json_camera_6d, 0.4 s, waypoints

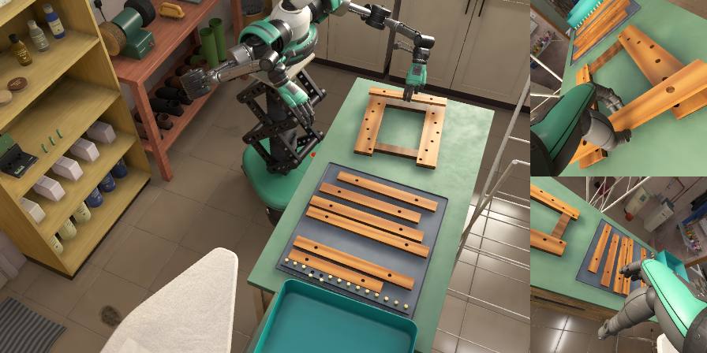R 117 -219 1696, 6 63 77, 80 44 -42, 96, tips 15 -12 123, 21 106 124, 4 106 125, -13 107 122, -28 104 102. L 600 -343 2038, 5 64 77, 33 -74 59, 35, tips 16 -22 124, 24 -71 125, 7 -71 125, -10 -43 56, -22 -42 51. Base. Camera 1449, -6 -63 -77
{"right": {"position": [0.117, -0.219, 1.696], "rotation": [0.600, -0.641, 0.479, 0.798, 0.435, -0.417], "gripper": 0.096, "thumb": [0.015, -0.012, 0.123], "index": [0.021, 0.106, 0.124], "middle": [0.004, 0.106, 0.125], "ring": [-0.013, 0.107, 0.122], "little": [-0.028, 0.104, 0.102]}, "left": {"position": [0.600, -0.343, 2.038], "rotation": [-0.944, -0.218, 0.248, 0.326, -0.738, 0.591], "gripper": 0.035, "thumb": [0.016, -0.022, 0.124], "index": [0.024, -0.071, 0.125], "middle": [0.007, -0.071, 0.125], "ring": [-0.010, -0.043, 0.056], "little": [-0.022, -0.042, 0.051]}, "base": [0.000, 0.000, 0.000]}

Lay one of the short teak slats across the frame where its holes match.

{"right": {"position": [0.117, -0.219, 1.697], "rotation": [0.600, -0.641, 0.479, 0.798, 0.435, -0.416], "gripper": 0.096, "thumb": [0.015, -0.012, 0.123], "index": [0.021, 0.106, 0.124], "middle": [0.004, 0.106, 0.125], "ring": [-0.013, 0.107, 0.122], "little": [-0.028, 0.104, 0.102]}, "left": {"position": [0.607, -0.330, 2.053], "rotation": [-0.946, -0.207, 0.249, 0.318, -0.740, 0.593], "gripper": 0.020, "thumb": [0.017, -0.044, 0.119], "index": [0.023, -0.060, 0.123], "middle": [0.006, -0.061, 0.122], "ring": [-0.011, -0.043, 0.055], "little": [-0.022, -0.042, 0.051]}, "base": [0.000, 0.000, 0.000]}
